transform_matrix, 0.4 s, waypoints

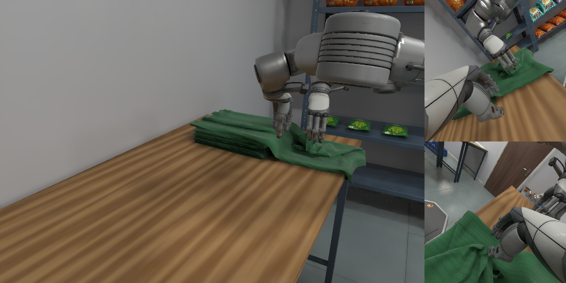R 536 -19 89, -1 3 -100, -23 97 3, 27, tips 15 29 134, 25 72 135, 6 72 135, -11 73 131. L 595 165 153, 2 -7 -100, -20 98 -7, 35, tips 14 -25 134, 25 -76 136, 7 -76 136, -11 -77 131. Base. Camera 234 1051 475, 53 -76 -36, -82 -57 0
right matrix: -0.973 -0.231 -0.009 0.536 -0.231 0.972 0.032 -0.019 0.002 0.033 -0.999 0.089; gripper: 0.027; thumb: 0.015 0.029 0.134; index: 0.025 0.072 0.135; middle: 0.006 0.072 0.135; ring: -0.011 0.073 0.131
left matrix: -0.980 -0.197 0.015 0.595 -0.198 0.978 -0.068 0.165 -0.001 -0.069 -0.998 0.153; gripper: 0.035; thumb: 0.014 -0.025 0.134; index: 0.025 -0.076 0.136; middle: 0.007 -0.076 0.136; ring: -0.011 -0.077 0.131
base: 0.000 0.000 0.000

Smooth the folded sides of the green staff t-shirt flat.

right matrix: -0.991 -0.132 -0.007 0.542 -0.133 0.991 0.032 -0.045 0.003 0.032 -0.999 0.099; gripper: 0.026; thumb: 0.015 0.031 0.134; index: 0.025 0.073 0.135; ring: -0.011 0.072 0.131
left matrix: -0.980 -0.198 0.015 0.595 -0.199 0.978 -0.065 0.164 -0.002 -0.066 -0.998 0.154; thumb: 0.015 -0.026 0.134; ring: -0.011 -0.076 0.132
